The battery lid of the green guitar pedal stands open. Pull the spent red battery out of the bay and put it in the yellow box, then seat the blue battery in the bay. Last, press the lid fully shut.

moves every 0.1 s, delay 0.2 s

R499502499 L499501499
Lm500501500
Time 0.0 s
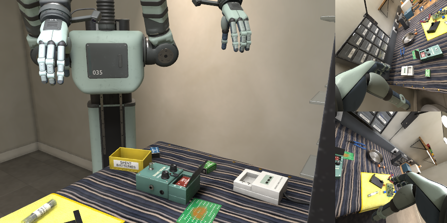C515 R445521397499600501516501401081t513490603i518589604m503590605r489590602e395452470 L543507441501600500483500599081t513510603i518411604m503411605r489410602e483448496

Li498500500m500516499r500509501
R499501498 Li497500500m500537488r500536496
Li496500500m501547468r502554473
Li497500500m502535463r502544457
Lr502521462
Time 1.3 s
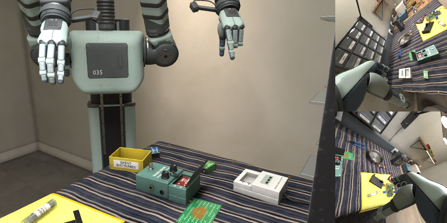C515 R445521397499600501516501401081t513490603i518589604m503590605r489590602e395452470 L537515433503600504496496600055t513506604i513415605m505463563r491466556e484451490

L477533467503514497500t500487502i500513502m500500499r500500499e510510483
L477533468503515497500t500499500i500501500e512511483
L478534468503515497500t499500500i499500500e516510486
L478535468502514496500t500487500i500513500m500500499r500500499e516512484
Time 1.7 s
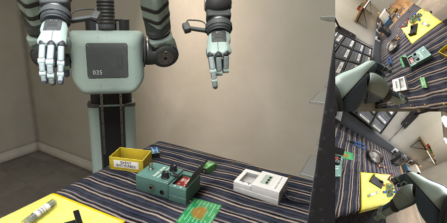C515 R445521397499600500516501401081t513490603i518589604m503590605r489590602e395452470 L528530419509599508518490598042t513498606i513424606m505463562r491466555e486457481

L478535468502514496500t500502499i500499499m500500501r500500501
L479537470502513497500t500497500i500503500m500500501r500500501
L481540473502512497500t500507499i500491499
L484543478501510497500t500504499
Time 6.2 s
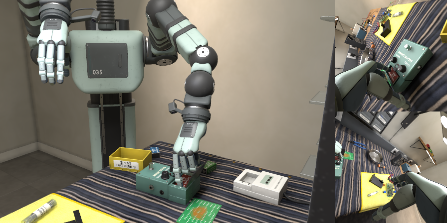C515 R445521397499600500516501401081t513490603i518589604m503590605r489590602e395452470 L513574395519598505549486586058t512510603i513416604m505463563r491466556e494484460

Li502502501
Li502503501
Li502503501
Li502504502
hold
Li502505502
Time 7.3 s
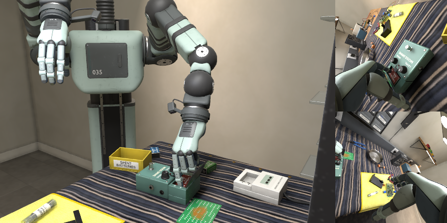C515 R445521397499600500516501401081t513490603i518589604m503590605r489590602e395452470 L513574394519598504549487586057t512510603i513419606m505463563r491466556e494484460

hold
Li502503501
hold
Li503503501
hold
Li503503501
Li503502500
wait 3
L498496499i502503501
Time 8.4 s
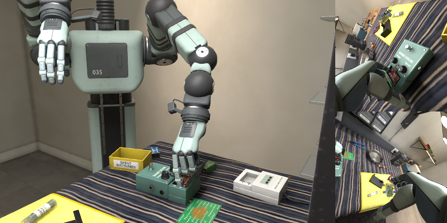C515 R445521397499600500516501401081t513490603i518589604m503590605r489590602e395452470 L513574394519598505549486586057t512510603i513418605m505463563r491466556e494484460

L496484496i502504502
L497485495i501503501
Li498493499
L499499500i498491498
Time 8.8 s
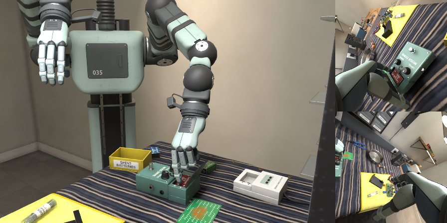C515 R445521396499600501516501401081t513490603i518589604m503590605r489590602e395452470 L513570393520598507548484586056t513510603i515421606m505463563r491466556e493482461

Li498492498
Li499496499
L499502498
hold
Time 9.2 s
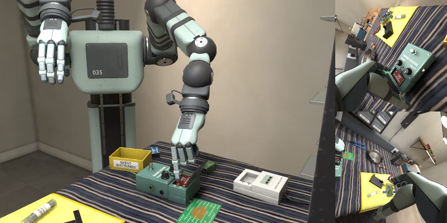C515 R445521397499600501516501401081t513490603i518589604m503590605r489590602e395452470 L513569394520598508548483586060t513510603i513412604m505463563r491466556e493481461

hold
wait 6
L500503500502500499500t500494501i500502501
L501505501504500498500t500492501i500505501
L501508501t500493501
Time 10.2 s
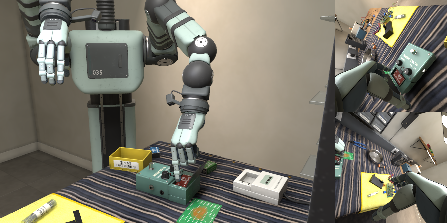C515 R445521397499600501516501401081t513490603i518589604m503590605r489590602e395452470 L512569394520598508548483586060t513510603i513413604m505463563r491466556e493482461

L500510500t500498500i500504500
L499509500t500489501i500510501m500500499r500500499
L499508499t500499500i500501500m500500499r501500500
L499507499m501500500
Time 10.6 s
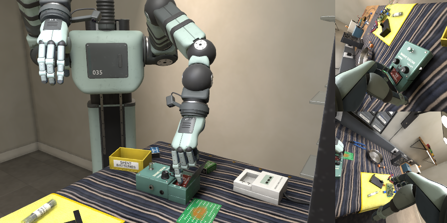C515 R445521397499600501516501401081t513490603i518589604m503590605r489590602e395452470 L513572395522597511548479585049t513502604i513419605m505463563r491466556e493483460

L500509499m500500501
L500511498i500496499
L499513498r499500500
hold
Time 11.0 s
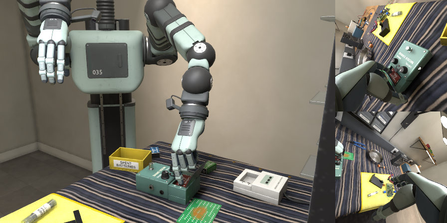C515 R445520397499600500516500401081t513490603i518589604m503590605r489590602e395452470 L513573395522597509548481585046t513501605i512421606m505463563r492466556e494484460

L500509500
Li501497500
hold
hold
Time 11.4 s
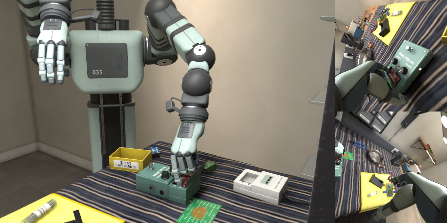C515 R445521397499600500516501401081t513490603i518589604m503590605r489590602e395452470 L513574394521597509548482585047t513502605i512420605m505463563r491467556e494485460

L499509498i502497500
L498509496
hold
hold
L499510499i502493499
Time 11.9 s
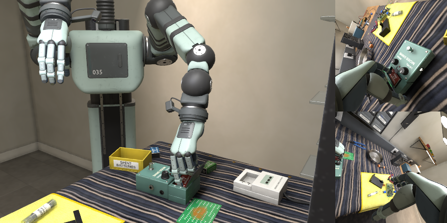C515 R445521397499600500516501401081t513490603i518589604m503590605r489590602e395452470 L512574393521597509548482586046t513502605i512423606m505463563r491467556e494485460

Li502492499
L499510500502500499500
L500512500499500501500i502491498
L500513500495500504500i502490498
L500514501493500505500
L500514501493500505500i502489498
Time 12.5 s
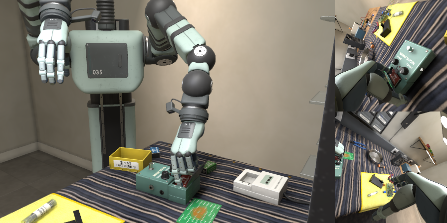C515 R445521397499600500516501401081t513490603i518589604m503590605r489590602e395452470 L512575393518598503549488586046t513502605i513423606m505463563r491467556e495485460

L499513500i501488498
L498511499501499500500
hold
Li501489497
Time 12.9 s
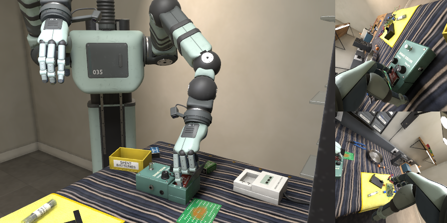C515 R445520397499600500516500401081t513490603i518589604m503590605r489590602e395452470 L513576394514599494549499587047t513502605i513420606m505463563r491467556e496484460

L498511497502500500500
L498512498499500502500
L498513499497500503500
L498513499496500504500
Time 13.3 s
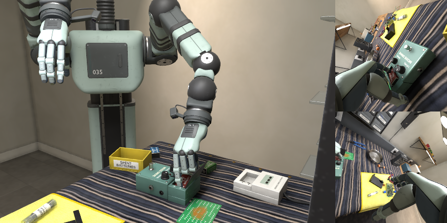C515 R445521397499600500516501401081t513490603i518589604m503590605r489590602e395452470 L513576394512599491549502587048t513502605i513418605m505463563r491467556e497484460

L498510498495500503500
L498497497i502495498
L496483495503500499500i502497499
L493480491509500495500i501499500
